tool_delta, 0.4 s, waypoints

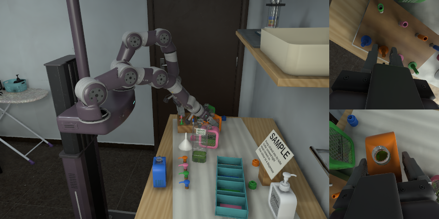R 255 659 1325, 63 71 33, 46 0 -89, 80. L 88 657 1449, 16 98 6, 31 1 -95, 30. Base. Camera 742, -1 40 92, 100 3 0

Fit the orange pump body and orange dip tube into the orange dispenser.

R500500500 L500500500500500500470 B500500500
